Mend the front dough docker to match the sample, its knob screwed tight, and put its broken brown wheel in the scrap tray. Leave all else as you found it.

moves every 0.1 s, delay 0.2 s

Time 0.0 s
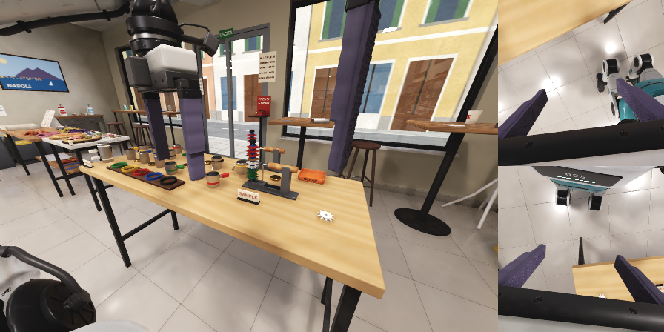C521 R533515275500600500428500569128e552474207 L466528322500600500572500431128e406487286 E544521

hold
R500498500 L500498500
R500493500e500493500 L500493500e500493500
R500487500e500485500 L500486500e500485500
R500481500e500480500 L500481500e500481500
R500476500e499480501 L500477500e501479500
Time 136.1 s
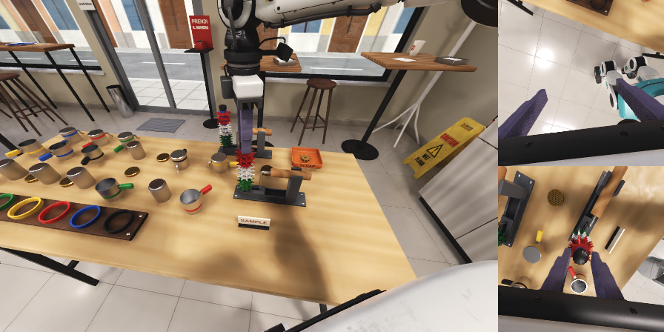C542 R496565339500600500521500402038e562489304 L399520244500600500595500532128e403479173 E481542

R500500501500446500500
R500500501500446500500
R500500500500446500500
R500500500500446500500e503509505
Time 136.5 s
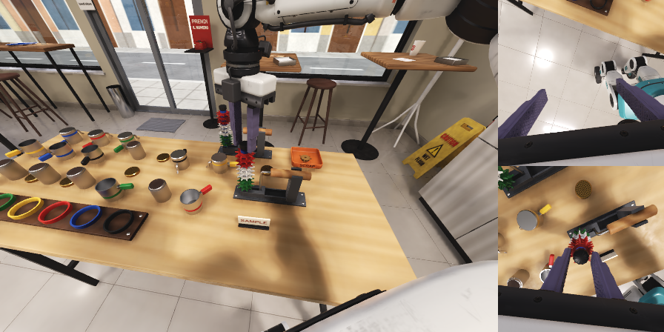C542 R496565339500600499582500443038e564494307 L399520244500600500595500532128e403479173 E481542

R500500500500446501500
R500500500500445501500
R500501500500445500500
R500501500500446500500e501508504
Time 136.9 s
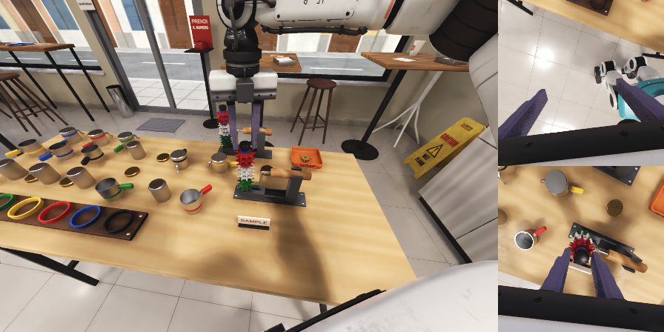C542 R496565339500600499598500522038e565498310 L399520244500600500595500532128e403479173 E481542

R500500500500446500500
R500499500500446500500
R500500500500446500500
R500500500500446500500
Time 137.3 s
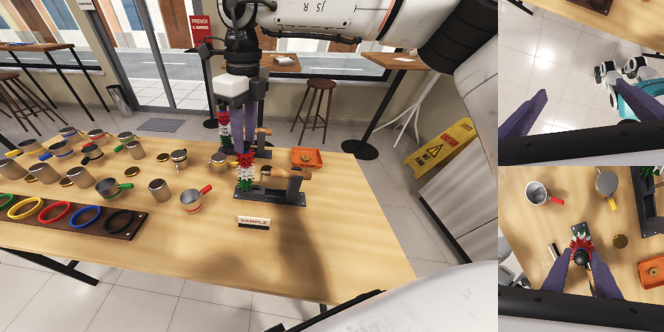C542 R496565339500600500539500592038e566504313 L399520244500600500595500532128e403479174 E481542

R500501499500446500500e501507503
R500501500500446500500
R500500500500446500500
R500500500500446500500e500505502
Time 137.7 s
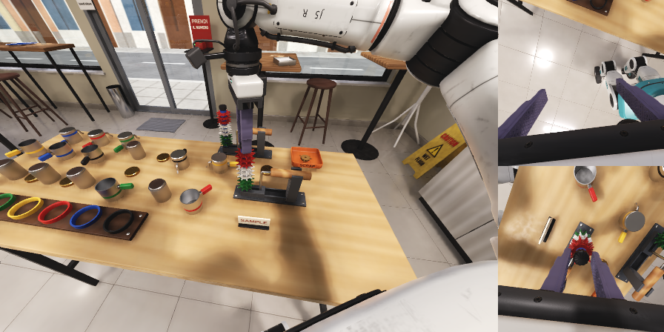C542 R496565339500600500468500595038e566507314 L399520244500600500595500532128e403479173 E481542

R500500500500445500500
R500499500500445500500
R500500500499446500500
R500500500500446500500
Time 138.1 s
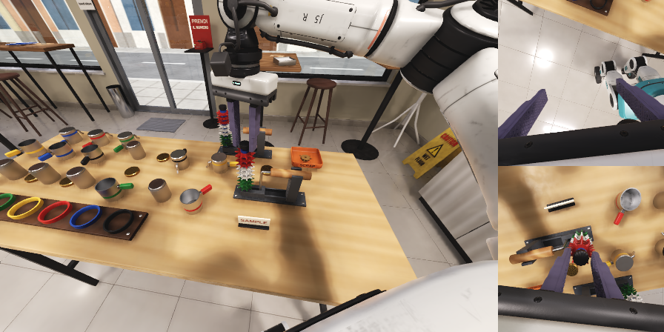C542 R496565339500600500404500530038e567511316 L399520244500600500595500532128e403479174 E481542

R500500500500450500463e501504501
R500500500500469500500
hold
hold
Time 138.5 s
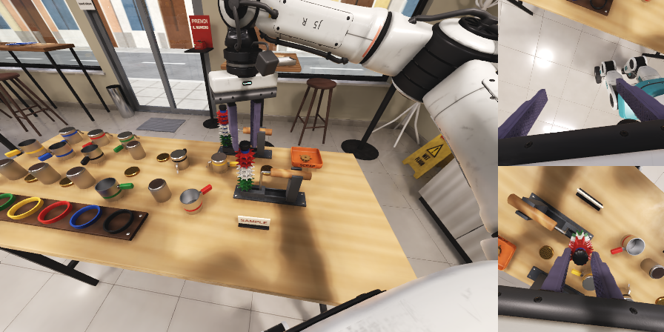C542 R496565339500600500408500461038e566513316 L399520244500600500595500532128e403479173 E481542

R500500500500500500500
hold
R500500500500504500500
R500500500500523500500
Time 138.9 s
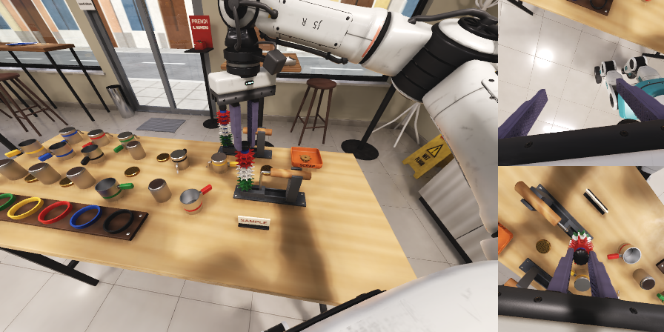C542 R496565339500600500412500452027e566513317 L399520244500600500595500532128e403479174 E481542

R500501500500543500500
R500500500500552499500
R500500500500554499500e499491497
R500500500500555500500
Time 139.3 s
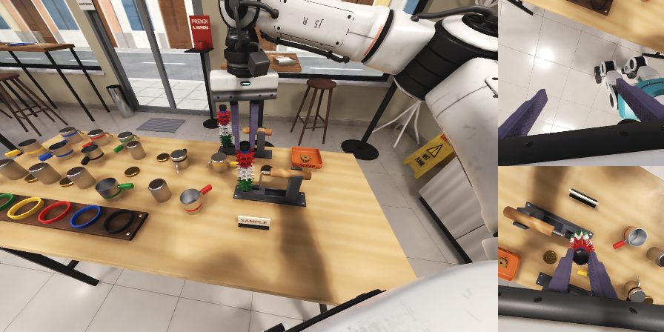C542 R496565339499600500400499495027e567512316 L399520244500600500595500532128e403479174 E481542

R501500500500555500500
R501500500499554499500
R501501500499554499500e498491496
R500501499499554499500
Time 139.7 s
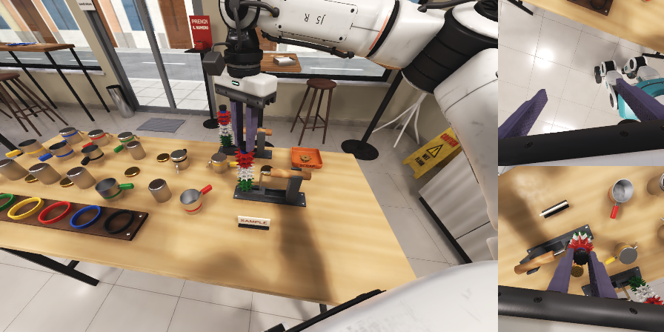C542 R496565339499600500437499578027e567509315 L399520244500600500595500532128e403479173 E481542

R500500499499554499500
R500500499499554500500
R500500499499555500500e499490495
R500500499499555500500
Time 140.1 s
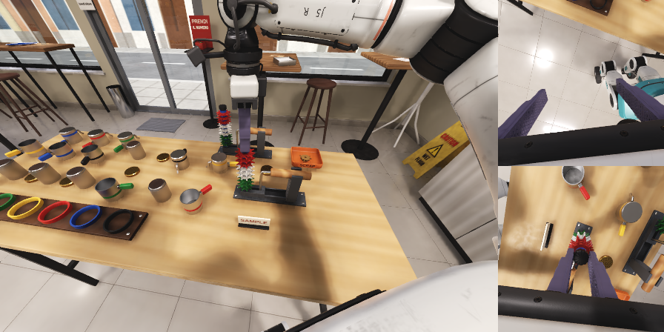C542 R496565339500600500505500600027e567505314 L399520244500600500595500532128e403479173 E481542

R500501499499554500500
R500500499499554500500
R500500499499554500500e497489495
R500500500499554500500
